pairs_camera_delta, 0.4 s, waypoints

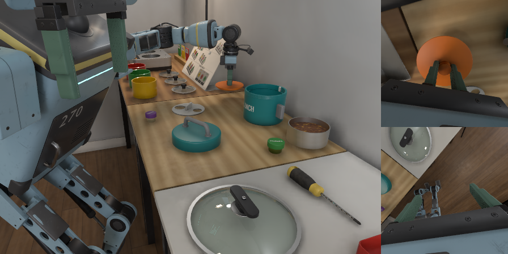R -120 -69 362, 2 90 43, -26 42 -87, 110. L 176 -205 1259, 2 90 43, -13 43 -89, 26. Base. Camera 438, -2 -90 -43

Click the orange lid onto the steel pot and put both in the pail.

R: position x=+0 y=+0 z=+0 | L: position x=-33 y=-85 z=-31 rotation rx=+0.0 ry=-0.1 rz=+0.1 grip=-26 | base forward=+0 left=+0 turn_left=+0.0
